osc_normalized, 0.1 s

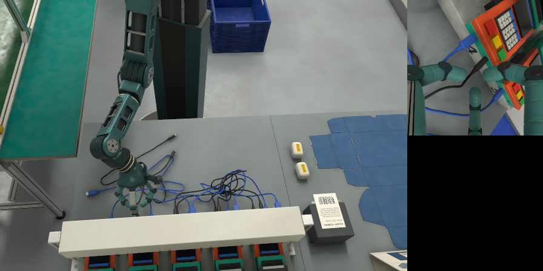R 573 148 66, 56 28 -78, 74 -60 32, 27, tips 0 -22 137, 18 10 136, -19 11 136. Base. Camera 838 428 1086, -50 -15 -85, -35 94 4

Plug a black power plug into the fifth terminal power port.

[-0.005, -0.001, 0.006, 0.000, 0.000, 0.000, 0.62, 0.000, 0.000, 0.000, 0.000, 0.000, 0.000, 0.000, 0.000, 0.000, 0.000, 0.000, 0.000]
